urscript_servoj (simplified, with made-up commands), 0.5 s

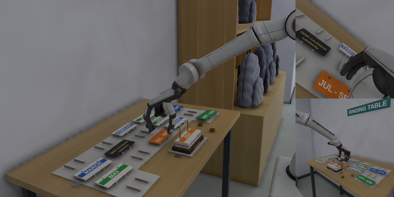R joints 1 7 114 -2 25 -11, 650 21 51, 1 1 -100, 100 2 1, 64, tips 22 24 176, 34 109 178, 9 109 178, -14 57 94, -30 55 84. Torso joints 376. Base. Camera 137 1026 542, 47 -83 -30, -88 -48 -5
servoj([0.0137, 0.1240, 1.9861, -0.0366, 0.4406, -0.1992])
rq_move(136)
set_thumb([0.022, 0.024, 0.176])
set_index([0.034, 0.109, 0.178])
set_middle([0.009, 0.109, 0.178])
set_ring([-0.014, 0.057, 0.094])
set_little([-0.030, 0.055, 0.084])
set_torso([0.376])
set_base([0.000, 0.000, 0.0000])

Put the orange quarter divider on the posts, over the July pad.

servoj([0.0123, 0.1598, 2.0152, -0.0071, 0.3666, -0.1906])
set_ring([-0.014, 0.057, 0.093])
set_base([0.000, 0.000, 0.0001])
